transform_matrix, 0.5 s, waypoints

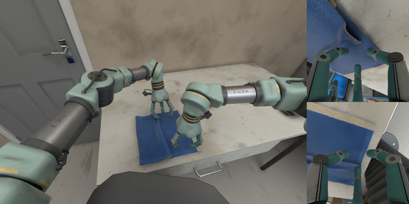R 410 -88 849, 0 0 -100, -100 -7 0, 46, tips 0 -31 146, 27 16 147, -27 15 147. L 580 6 818, -25 -21 -94, 96 7 -27, 46, tips 0 31 147, 27 -16 147, -27 -16 146. Base. Head 6 42. Camera 110 8 1330, 74 8 -67, 10 -99 0
right matrix: 0.073 -0.997 -0.001 0.410 -0.997 -0.073 0.002 -0.088 -0.002 0.001 -1.000 0.849; gripper: 0.046; thumb: 0.000 -0.031 0.146; index: 0.027 0.016 0.147; middle: -0.027 0.015 0.147
left matrix: -0.124 0.959 -0.254 0.580 0.975 0.070 -0.211 0.006 -0.185 -0.274 -0.944 0.818; gripper: 0.046; thumb: 0.000 0.031 0.147; index: 0.027 -0.016 0.147; middle: -0.027 -0.016 0.146
base: 0.000 0.000 0.000
head: 0.104 0.733

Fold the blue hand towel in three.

right matrix: 0.073 -0.997 -0.001 0.410 -0.997 -0.073 0.002 -0.087 -0.002 0.001 -1.000 0.849
left matrix: 0.183 0.982 -0.052 0.593 0.973 -0.189 -0.132 -0.018 -0.139 -0.027 -0.990 0.845; thumb: 0.000 0.031 0.146
